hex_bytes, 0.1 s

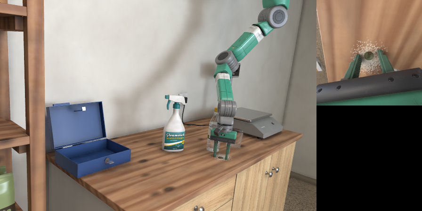R 324 458 1183, 0 100 0, -94 0 35, 42. Base. Camera 470, 2 20 98, 100 -7 0

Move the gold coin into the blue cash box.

8008007F3800800800E26800800800
